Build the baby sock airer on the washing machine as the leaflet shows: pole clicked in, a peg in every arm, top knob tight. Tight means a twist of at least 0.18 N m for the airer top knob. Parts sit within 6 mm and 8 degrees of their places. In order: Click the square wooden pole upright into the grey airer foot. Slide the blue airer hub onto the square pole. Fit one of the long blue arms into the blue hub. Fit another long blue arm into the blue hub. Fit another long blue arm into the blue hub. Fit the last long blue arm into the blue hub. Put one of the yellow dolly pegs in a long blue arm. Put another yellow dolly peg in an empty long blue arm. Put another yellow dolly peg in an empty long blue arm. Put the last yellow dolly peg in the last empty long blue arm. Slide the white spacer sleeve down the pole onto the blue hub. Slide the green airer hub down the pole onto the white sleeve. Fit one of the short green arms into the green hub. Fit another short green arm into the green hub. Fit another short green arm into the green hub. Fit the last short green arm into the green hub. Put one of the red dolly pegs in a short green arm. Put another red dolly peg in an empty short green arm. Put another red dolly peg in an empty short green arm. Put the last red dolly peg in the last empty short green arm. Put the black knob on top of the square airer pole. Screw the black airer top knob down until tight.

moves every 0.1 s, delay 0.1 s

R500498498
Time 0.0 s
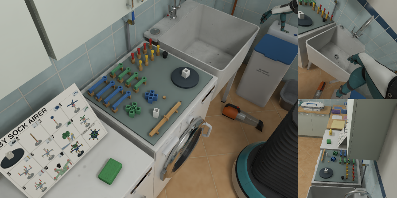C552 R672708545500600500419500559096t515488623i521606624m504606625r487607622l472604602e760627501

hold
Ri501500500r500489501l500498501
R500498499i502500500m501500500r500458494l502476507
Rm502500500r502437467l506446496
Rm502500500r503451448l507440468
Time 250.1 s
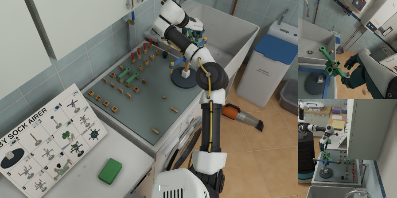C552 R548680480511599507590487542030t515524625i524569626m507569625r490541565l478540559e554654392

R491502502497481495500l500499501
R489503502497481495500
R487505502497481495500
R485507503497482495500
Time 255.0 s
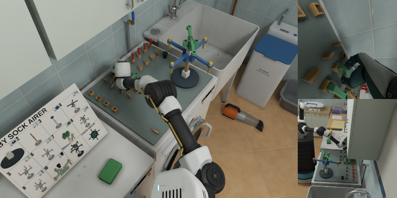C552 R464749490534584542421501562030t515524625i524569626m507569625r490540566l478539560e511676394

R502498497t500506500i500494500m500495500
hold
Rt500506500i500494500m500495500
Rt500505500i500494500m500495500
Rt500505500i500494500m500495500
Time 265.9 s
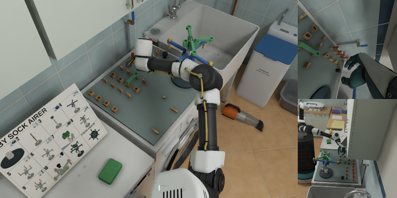C552 R498713488546581535442498581030t515524625i524569625m506570625r490541566l478539560e551659396

R459536485498487501500
R462536486498487502500
R465536487498486502500
R475531490498489501500
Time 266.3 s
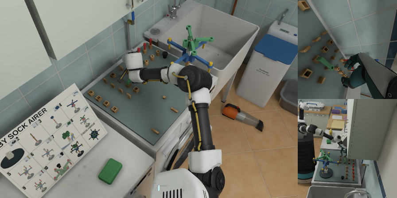C552 R481728483539583541428499569030t515524625i524569625m506570625r490541566l478539560e541661396

R485522493499492501500
R494511496499495501500
hold
R501498498
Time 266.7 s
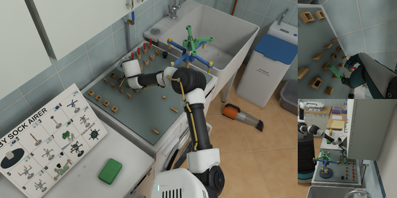C552 R475737481534584543421500562030t515524625i524569625m506570625r490541566l478539560e536663397

hold
hold
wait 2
R501497500
hold
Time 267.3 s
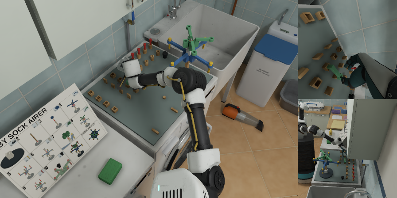C552 R475737481533584543421500561030t515524625i524569625m506570625r490541566l478539560e536664397

R501497499
hold
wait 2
R501507498
R501516498501500500500
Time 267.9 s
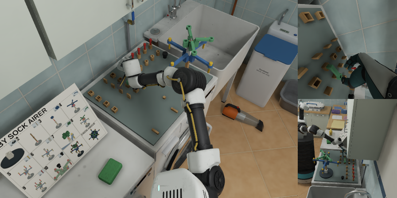C552 R475737481533584543421500561030t515524625i524569625m506570625r490541566l478539560e536663397

R501522498
R501521498
R500518498
R501514498
